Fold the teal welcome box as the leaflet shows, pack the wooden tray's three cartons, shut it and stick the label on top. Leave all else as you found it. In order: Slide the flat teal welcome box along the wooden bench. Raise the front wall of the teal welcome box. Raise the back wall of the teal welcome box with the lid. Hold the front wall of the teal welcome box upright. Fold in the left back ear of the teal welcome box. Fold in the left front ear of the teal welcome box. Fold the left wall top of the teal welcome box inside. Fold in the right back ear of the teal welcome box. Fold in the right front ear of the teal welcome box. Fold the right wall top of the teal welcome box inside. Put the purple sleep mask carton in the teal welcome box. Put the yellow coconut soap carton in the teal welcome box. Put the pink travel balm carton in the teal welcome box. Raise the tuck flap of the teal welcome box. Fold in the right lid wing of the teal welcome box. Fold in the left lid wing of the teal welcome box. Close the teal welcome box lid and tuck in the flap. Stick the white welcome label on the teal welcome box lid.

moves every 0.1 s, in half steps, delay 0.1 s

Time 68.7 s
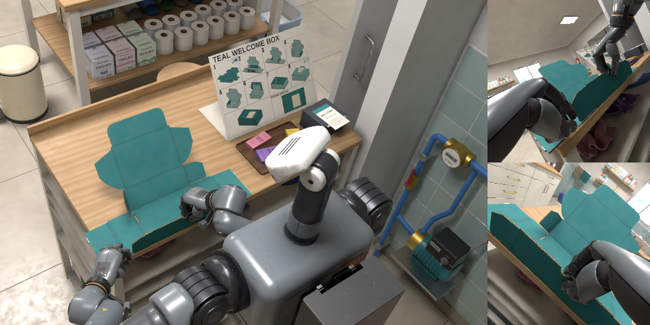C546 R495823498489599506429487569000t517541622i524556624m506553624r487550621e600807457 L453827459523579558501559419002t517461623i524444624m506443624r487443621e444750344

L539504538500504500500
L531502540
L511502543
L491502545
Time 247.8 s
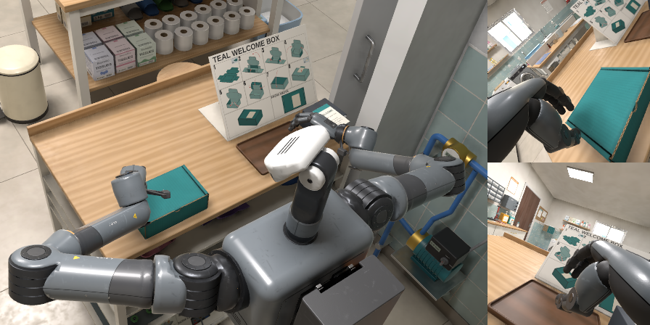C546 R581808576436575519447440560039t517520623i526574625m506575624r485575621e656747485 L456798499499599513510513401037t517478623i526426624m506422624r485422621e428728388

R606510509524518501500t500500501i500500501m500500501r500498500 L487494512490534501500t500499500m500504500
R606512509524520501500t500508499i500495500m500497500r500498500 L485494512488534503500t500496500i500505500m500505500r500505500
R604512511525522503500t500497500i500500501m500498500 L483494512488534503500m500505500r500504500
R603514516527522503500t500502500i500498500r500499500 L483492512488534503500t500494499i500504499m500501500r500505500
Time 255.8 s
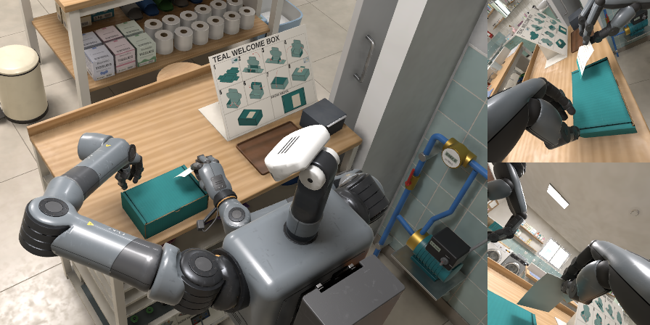C546 R496792514460551576476414545000t517542622i524552625m506554624r487549620e606784502 L450795505497600496450495414020t517471623i525435625m506435625r486435621e432714405

R453516465517494510500t502508498i499493497m500496498
R484506488t503510497i499492497
Rt502508497i499493497
hold
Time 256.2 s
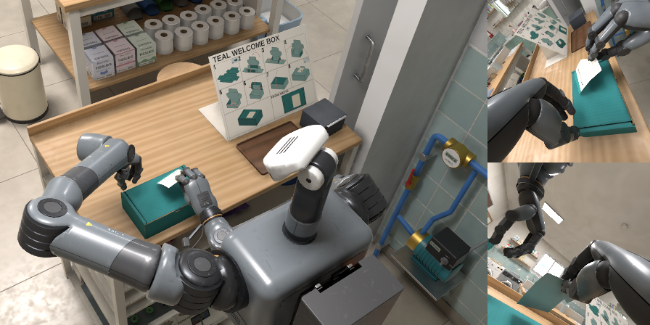C546 R487795508455540580480408535000t517542623i524552625m506554624r487549620e595788499 L450795505497600496450495414020t517471623i525435625m506435625r486435621e432714405

hold
hold
R498522500497502504500 L532508518
R500544502495502511500 L567516538498500498500
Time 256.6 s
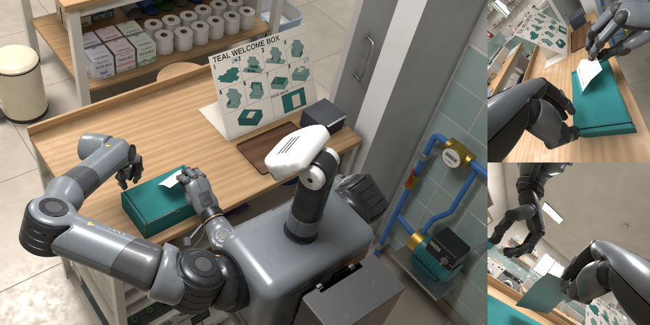C546 R488795508455541579480409535000t517541622i524552624m506554624r487549620e596788500 L450795505497600496450495414020t517471623i525435625m506435625r486435621e432714405

R502554504496502513500 L584526548
R505552505495500511500 L580534547e524504566
R502542502497500506500 L572542542
R500532498 L560546533
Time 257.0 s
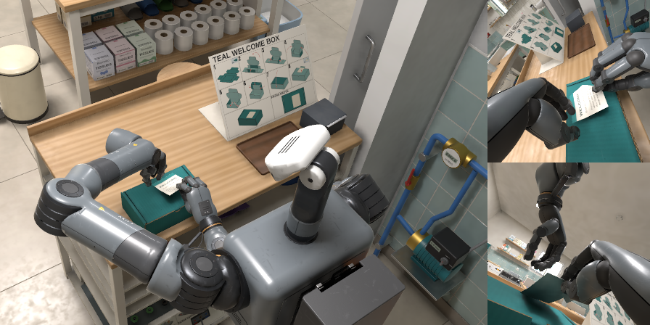C546 R488806509452539579488409539000t517541622i524552624m506554624r487549620e595791496 L467801516498600495449494414020t517471623i525435625m506435625r486435621e436715418

R500526496 L541548521
R500522498 L524546513
R500514500 L511536507
L504524501
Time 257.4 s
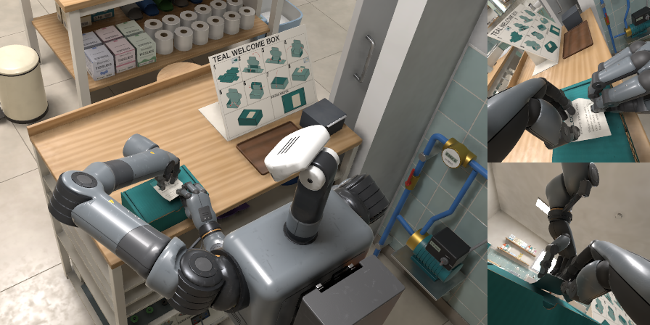C546 R488812509452539578488409539000t517542622i524552624m506554624r487549620e594793494 L475811520498600494449494414020t517471623i525435625m506435625r486435621e440720427

L500520500
L500520498
Rt502510497i499491496m500495497 L498516496
Rt502512496i499490496 L498514496
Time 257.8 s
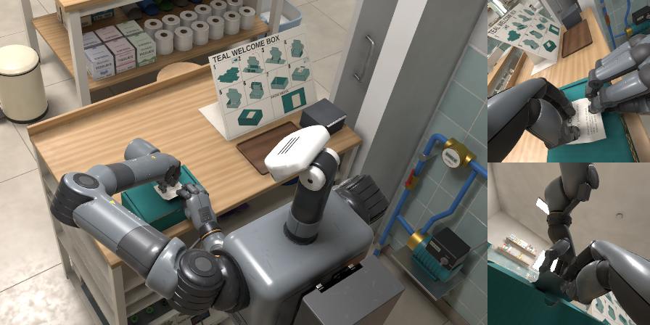C546 R488812509452540578488409539000t517541623i524552624m506554624r487550620e594793494 L476814521498600496450495414019t517472623i525437624m506435625r486435621e440722429

Rt502515495 Li500497501
Ri499490496r500498499 Li500496501
Rt502511496i499492497m500496498
Rt501503499i500497499m500498499r500499500 Li500495501
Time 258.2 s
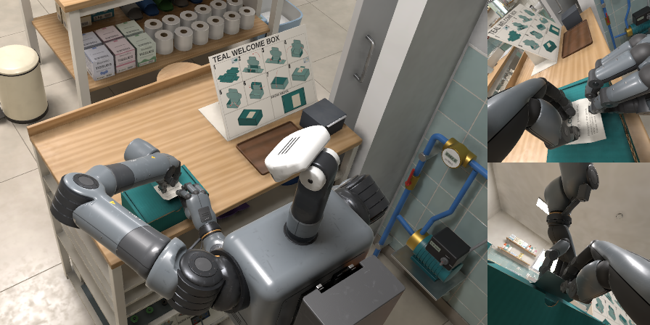C546 R488812509452540578488409539000t517541623i524552624m506554624r487550620e594793494 L476814521498600496450496414019t517472623i525437624m506435625r486435621e440722429

Rt500499500i500501500m500501500r500501500
Rt500498500r500502500 Li500494502
Rt500498500i500502500m500502500r500502500
Rt500498500i500503500m500503500r500502500
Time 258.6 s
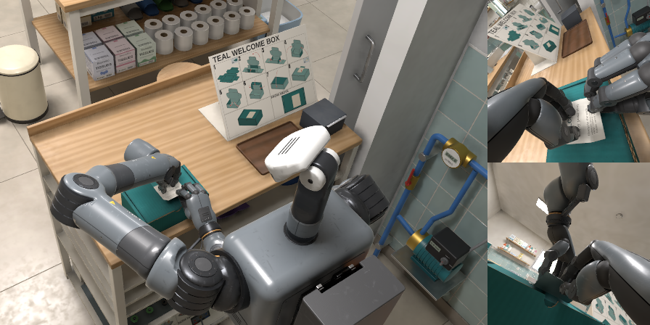C546 R488812509452540578488409539000t517538623i524553624m506554624r487552621e594793494 L475814521498600496450496414019t517472623i525437624m506435624r486435621e440722429

Rt500496499i501508500m500506500r499507500 Li501494502
Rt500492499i501511500m500509500r499509500 Li501493502
Rt500491499m500507501r499509500 Lm500501500
Rt500493500m500505501r499507500
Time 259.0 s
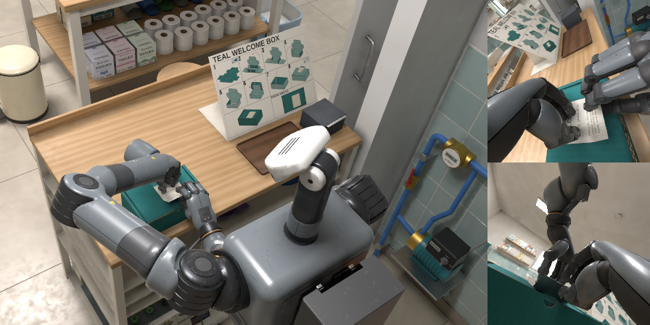C546 R488812509452539578488409539012t517532623i525559624m506560624r486558620e594793494 L475814521498600496449496414019t517472623i525437624m506435624r486435621e440722429

Rt500496500 Li501492501
hold
Lm500500501
Li501492502
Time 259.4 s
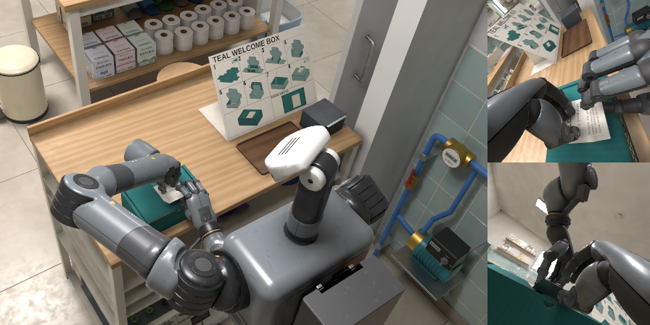C546 R488812509452539578488409539022t517526623i525565624m506565625r486565620e594793494 L475814521498600496450495414020t517472623i525436624m506436624r486435621e440722429

Lm500499501
R500502500498500498500t500499500e499496506
R497498506487498492500 Le505496507
R496494513474496485500t500499501 L498508498
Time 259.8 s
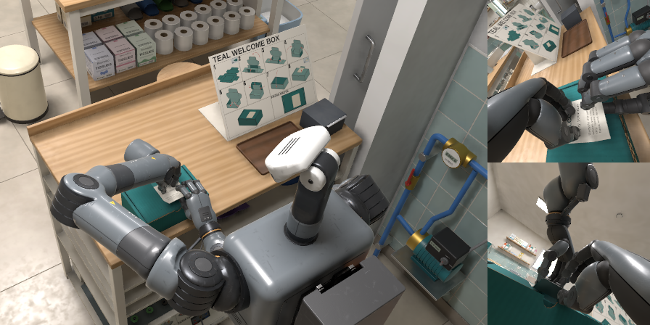C546 R488812509453541578487409540022t517527623i525565624m506565625r486565620e594793494 L475814521498600496450496414020t517472623i525434625m506436624r486435621e440722429

R496490517468496484500t501499501 L494490497
R496492515468496482500 L485470492500500500500t500502500i501492501m500496500r500497500
R494492513469496480500 L456466473509500495500i500498500m500497500
R495492509469496480500t500501500 L431476448519502488500t500503500i500503499
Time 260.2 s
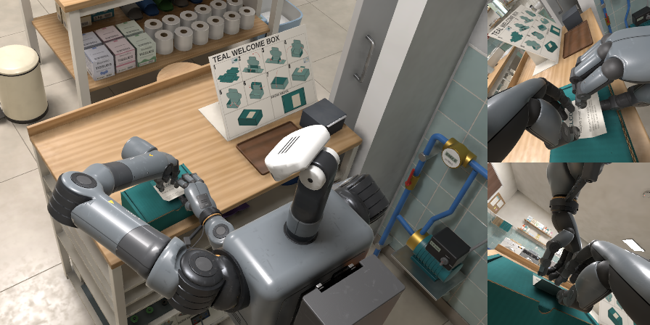C546 R487811511457564564474424559023t517526624i525565624m506565625r486565620e598791496 L473810520498600497449496414026t517472623i526427626m506433625r486434621e439720427

R495494505469496480500e499492510 L418488436524504483500t500504500i500503499m500498500r500497500
R493496505471498479500 L418498438528506480500t500503500
R495496507471498479500 L438508451528506480500t500504500i500498499m500496499r500496500
R495496507469498480500t500501500 L457514465528504480500t500502500i500498500m500498500r500498500
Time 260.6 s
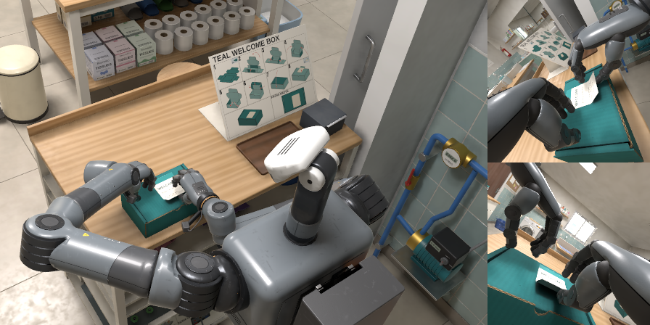C546 R486810512467582547462443573022t517527624i525565624m506565625r486565620e598790498 L456808507510598516448519417029t517476623i526430625m506431625r485430621e430726405

R497498506469498478500 L468520472530504478500t500505500i500495500m500495500r500495500
R497500506469498478500e479490511 L470526471528504480500t500503500i500498500m500497500r500497500
R497502504469496478500 L477532477519504488500t500503500i500497500m500497500r500497500
R497502504469496480500 L489534489509502493500t500502500
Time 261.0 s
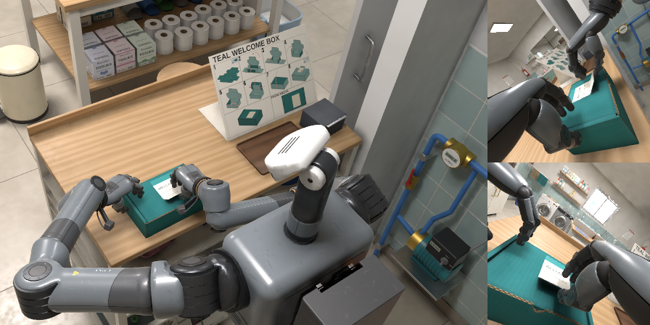C546 R486811513479594528454465582021t517528624i525565624m506565625r486565620e595789499 L450812501522592533449539423037t517480623i526426625m506426625r485426621e429742389

R497504504469498480500 L500532498
R497504506471498477500 L502526500e502512504
R499504504471498477500 L502514500e500504504
R499506504471498479500 L500508498e500502502
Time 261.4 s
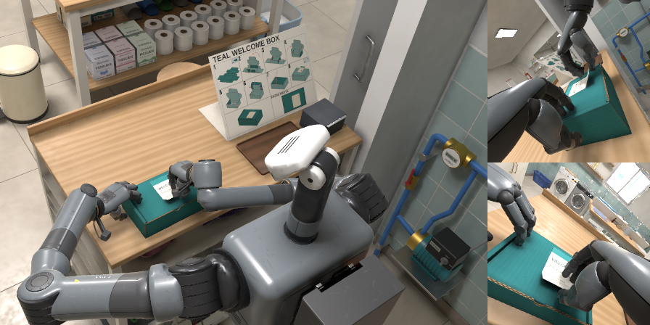C546 R486812513497600504448495585021t517528624i525565624m506565625r486565620e589787501 L449818500525590537450544426040t517481623i526425625m506425624r485425621e430749387

R496510502478498485500 Le500500502
R499512504485500492500
R500516502489500495500
R500516502491500495500
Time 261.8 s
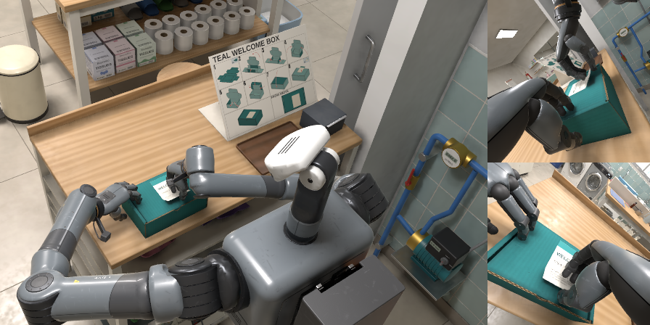C546 R486814512507599489448513584022t517527624i525565624m506565625r486565620e584786501 L449818500525590537450545426040t517481623i526425625m506424624r485425621e430749387

R499518504491500493500t500502500 Lm500501501
R498522502491500493500
Rt501506499
Rt501508499
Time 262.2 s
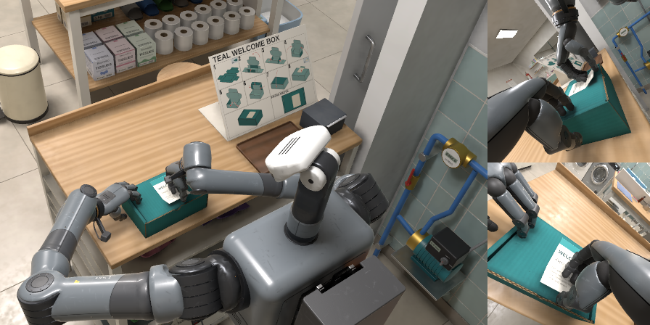C546 R485815513510598484448519583025t516523625i525564624m506563623r486565620e582785501 L449818500525590537450545426040t517482623i526425625m506424625r485425621e430749387

Rt501509499i500501501m500503503
Rt501510498
Rt501511498m500504503
Rt501507499m500502501
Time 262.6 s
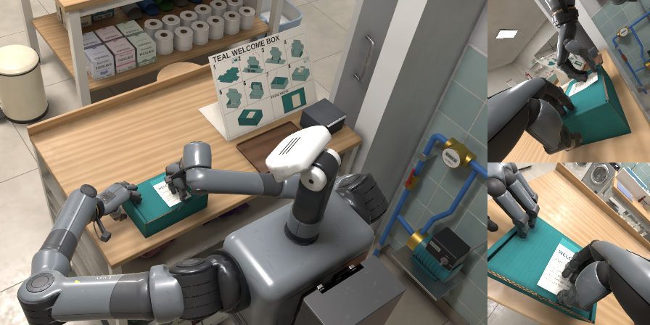C546 R485815513510598484448519583019t517529624i525564624m506565625r486565620e582785501 L449818500525590537450545426040t517482623i526425625m506425625r485425621e430749387

R502516498496500497500t500497500i500505501m500504500r500502500
R502516498493500495500t500494501i501506501m500505501r500503500
R503514496491500493500m500504500r500502500
R503514496491500493500t500494500i501509501m500507500r500504500 Lm500501500
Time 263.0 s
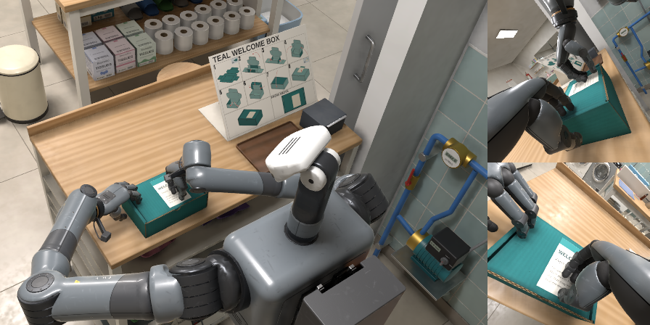C546 R485815513511598482448521583021t517528624i525565624m506566625r486567620e582785501 L449818500525590537450545426040t517482623i526425625m506425625r485425621e430749387

R503514494489500493500t500497500m500505500r500501500
R503514494489500491500t500495500i501512501m500508501r500505500
R503512494489500491500t500498500i501510501m500505501r500502500
R503512494491500493500t500494500i501513501m500509501r499506500
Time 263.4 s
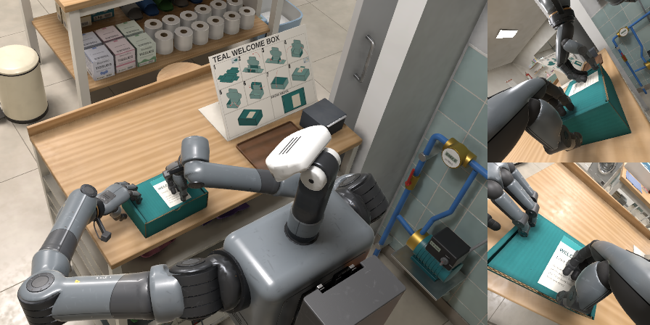C546 R486814512514596476450528582031t517523624i526570624m506572624r485571621e580785501 L449818500525590537450545426040t517482623i526425625m506425624r485425621e430749387

R501514496491500493500t500497500i501511501m500506501r500502500
R501514496491500493500t500494500i501514500m500509500r500506500
R501514494491498495500t500497500i501512501m500507500r500502500
R503514494t500494500i502516500m500510500r499506500
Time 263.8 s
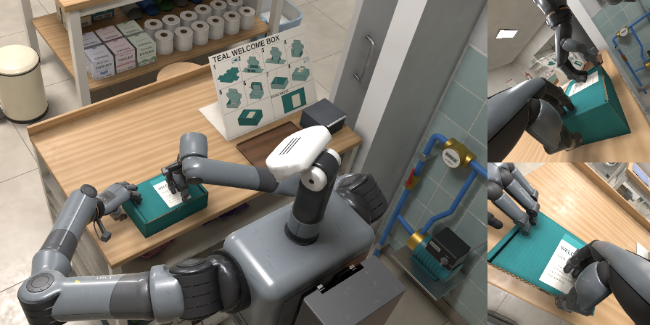C546 R487814511517594471451533580042t517519624i526575624m506578624r485576621e579785501 L449818500525590537450544426040t517482623i526425625m506425624r485425621e430749387

R501514494496500497500i501516500
Rm500507501
R500516498i501514500
Lm500502500
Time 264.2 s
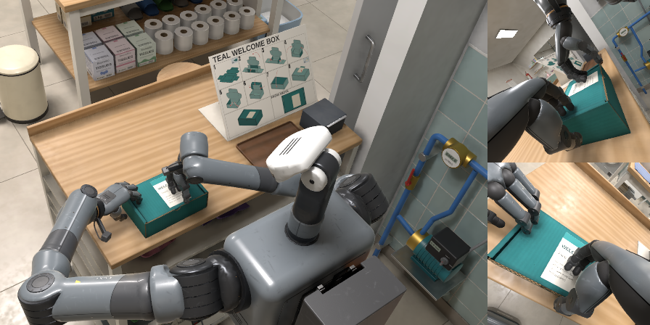C546 R487813510518594471451534580051t517514624i527580624m506583624r484580621e578785501 L449818500525590537450544426040t517482623i526425625m506425625r485425621e430749387

Rm500503501
Ri501512501
Rm500502502
R498514500m500501502
R500498496
R501484492498498498500t500503500i500503500m500499500r500498500e501494508
R496484484505490505500t500505500i499491500m500491499r501492500
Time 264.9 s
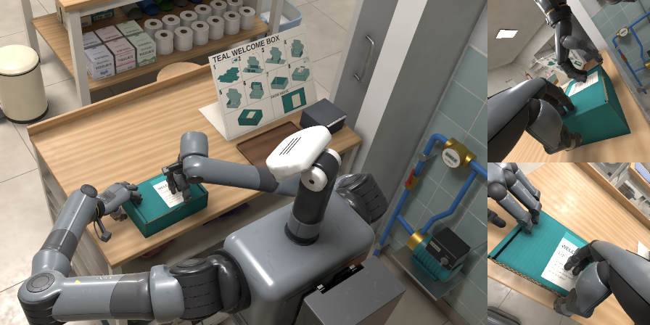C546 R488812510518594470451535580054t517514624i527583625m506584626r484580621e578785501 L449818500525590537450544426040t517482623i526425625m506425624r485425621e430749387

R493496477511480511500t500507500i499491500m500487499r501488500
R495510476511482509500t500510500i499490500m500487500 Lm500502501
R498520486507490505500t500503500i499493499m500495500r500496500
R499528494t500503500m500496500r500498500
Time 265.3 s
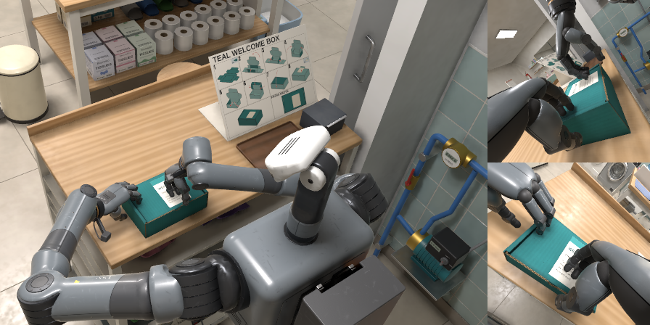C546 R487811505516596478441527576038t517520624i526578625m506572625r485570621e581785502 L449818500525590537450545426040t517482623i526425625m506425625r485425621e430749387

R500528498t500503500i499494500
R500518500t500504499i500498500m500498499
R502514500t501516496i499492498m500494498
Rt503527491i499486496m500491497
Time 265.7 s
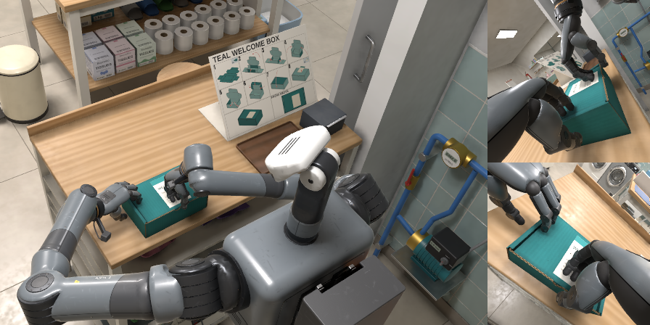C546 R486815505514597479439525576029t517524624i526569624m506569625r486568621e583786501 L449818500525589537450545426040t517482623i526425625m506425625r485425621e430749387

R500510502t502523492m500493498
R493504511t499489503i500506502m500505502
R486502520r500501501 Lm500501500
R481502525r500502501
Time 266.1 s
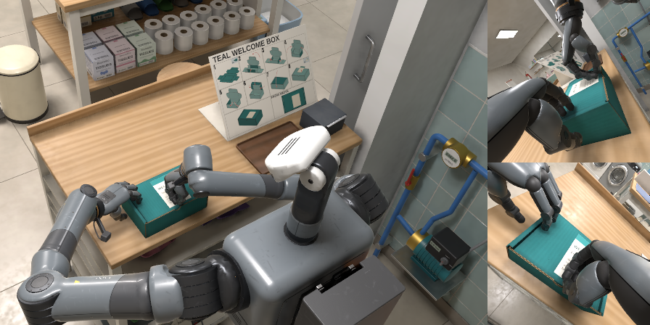C546 R486816505515597479440526575000t518544618i525559622m506561622r486567620e582786501 L449818500525589537450545426040t517482623i526425625m506425625r485425621e430749387

R481504527i501508503m500507503 Lm500501499
R481506527i501508502m500507502
R481506528i501509502m500507502
R481506528i501510502m500507502 Lm500502500
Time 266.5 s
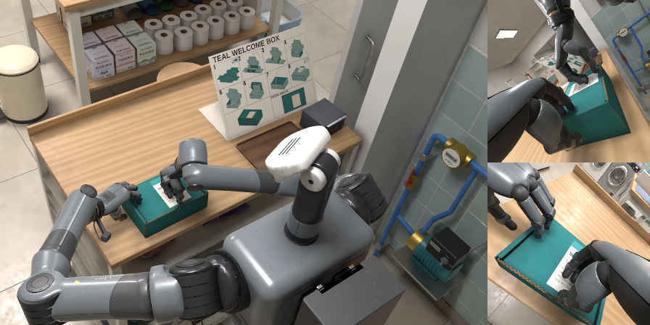C546 R483815510515597479439526575022t517526623i525563623m506565624r486568621e579784502 L449818500525590537450545426040t517482623i526425625m506424624r485425621e430749387

R481508528i501510502m500507502
R481508527i501510502
R483508526i501511502
R483508528m500506502 Lm500503500
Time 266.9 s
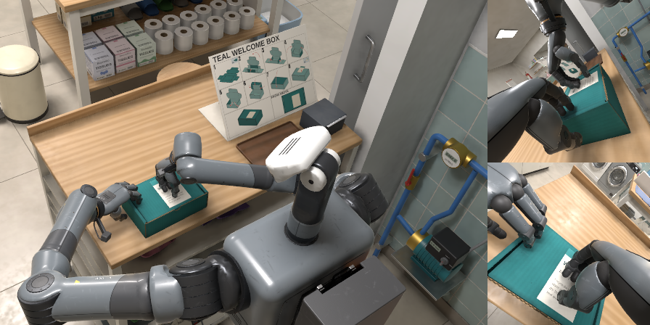C546 R479815515515597479439526575024t517526623i525565624m506567624r486568621e575782503 L449818500525590537450544426040t517482623i526425625m506424624r485425621e430749387

R482508530i501511502
R481510528i501511502m500505502
R483510526
R488510518m500505502 Lm500503500
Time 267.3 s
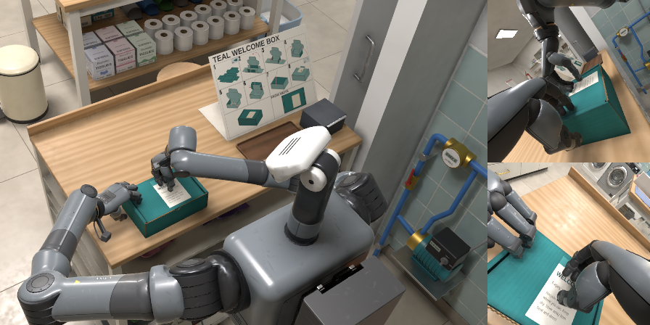C546 R475814520515597479439526575026t517526623i525567624m506569624r486568621e572780504 L449818500525590537450544426040t517482623i526425625m506425624r485425621e430749387

R495508509i501511502
R499490504
R502470504500500502500i501511502m500504502 L498504500
R515452506509500507500i500503501m500499500 L498488498
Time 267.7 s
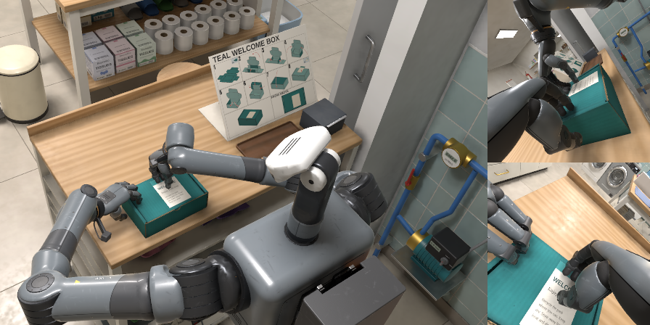C546 R474814522515597479439526575028t517526623i526569625m506570625r486568621e570779505 L449818500525590537450545426040t517482623i526425625m506425625r485425621e430749387

R531446508518500512500i499493499m500496498e542496517 L493466495
R548454510522500515500i499491498m500495498 L488442485495496505500m500500501
R558466513526500517500i499493498 L480432472489492509500m500498500
R571472518527498519500 L475440459481488512500
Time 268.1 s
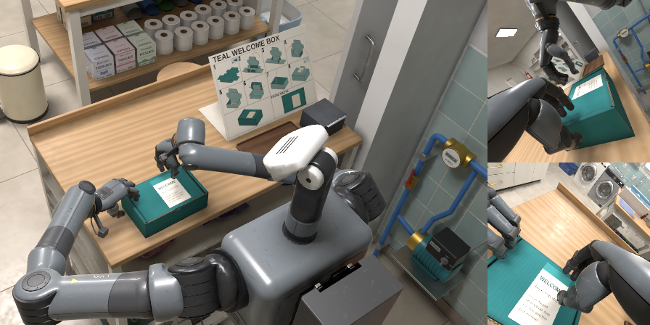C546 R479804524507599490438513577028t517526623i526571625m506570625r486568621e579778507 L447811498524590535450543424039t517482623i526425625m506427625r485425621e429744385

R581474522525496519500 L470450449475486513500
R588478527520492518500i500499500 L467456446473482513500e510412463
R592480531518488516500 L467458444473480513500
R594484531516484512500 L468460439475478513500
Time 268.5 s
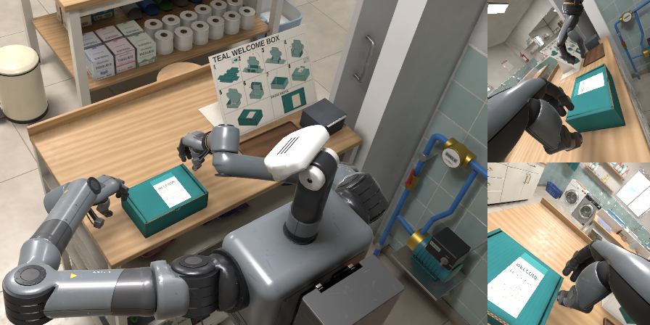C546 R495798530493599508436490576026t517526623i525568624m506568625r486568621e601781506 L441800488512597522456525414040t517482623i526425625m506425625r485425621e429726377

R594488531513480510500e627464470 L471468441477478511500
R592492531509478509500e625450465 L481482462487486506500
R584496530507480507500e610444462
R553500520504486503500e566460476 L498502500498500500500
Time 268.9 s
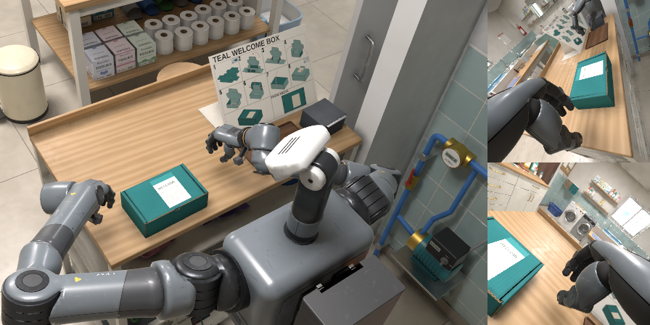C546 R512795536483597515429477566026t517526623i525568625m506568625r486568621e629774500 L435793477503600509467510406040t517482623i526425625m506425624r485425621e433716368

R517502510
hold
hold
hold
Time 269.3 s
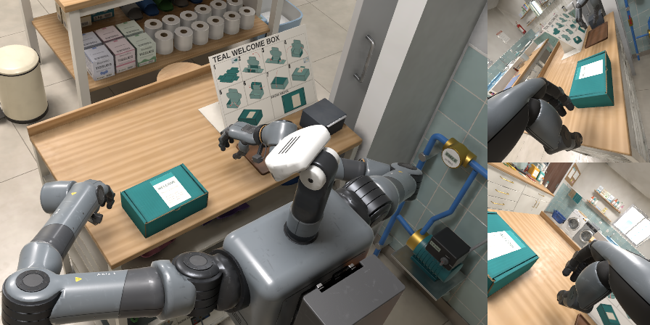C546 R522795540479596516424474559026t517526623i525568625m506568625r486568621e637769497 L435793476503600508468508406040t517482623i526425625m506425624r485425621e433717368

hold
R502500500
L502500500
hold
